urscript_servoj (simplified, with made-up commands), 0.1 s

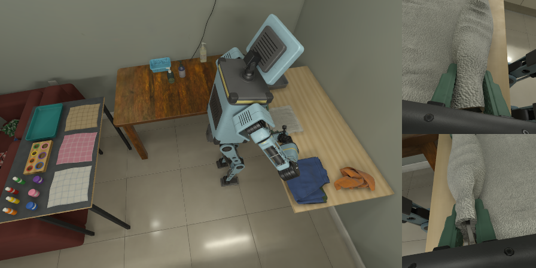R joints 52 47 -87 107 -76 27 -70, 302 -54 824, -5 84 -55, 100 7 1, 15. L joints 47 59 -82 108 -63 29 -84, 299 137 822, 0 -83 -55, -100 0 0, 32. Torso joints 505. Base. Camera -348 -890 2207, 5 55 -83, 99 -15 -4
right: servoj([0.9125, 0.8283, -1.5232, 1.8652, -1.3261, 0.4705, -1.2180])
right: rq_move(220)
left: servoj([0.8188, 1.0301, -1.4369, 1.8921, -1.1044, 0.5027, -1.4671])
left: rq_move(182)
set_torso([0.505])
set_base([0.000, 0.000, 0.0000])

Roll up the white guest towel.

right: servoj([0.9133, 0.8279, -1.5244, 1.8646, -1.3282, 0.4700, -1.2149])
right: rq_move(237)
left: rq_move(205)
